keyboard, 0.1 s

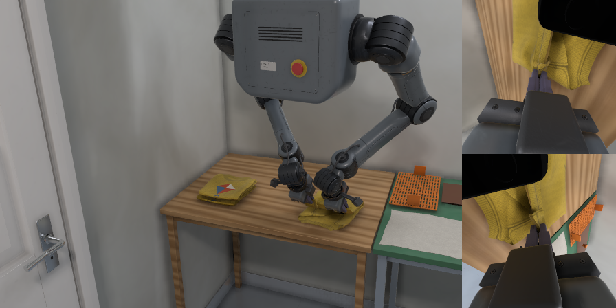R 352 779 1468, 38 74 55, 42 -67 61, 7. L 245 779 1542, 38 74 55, -42 67 -61, 6. Base. Camera 841, -2 36 93, 100 5 0

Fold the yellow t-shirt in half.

R> a2 f4 s3 i1 x1 L> a2 f4 s3 z2
